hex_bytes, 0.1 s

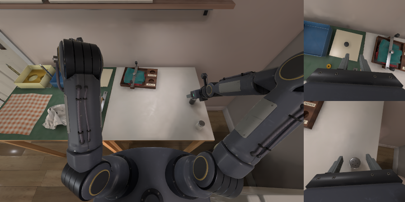R 271 643 462, -13 87 48, 96 0 26, 72. L -360 527 600, -4 87 49, 100 -1 9, 32. Base. Head 0 57. Camera 717, 0 84 54, 100 0 0

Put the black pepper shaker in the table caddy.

7C67FC86B800800800584800800800800800800B54800800800800800
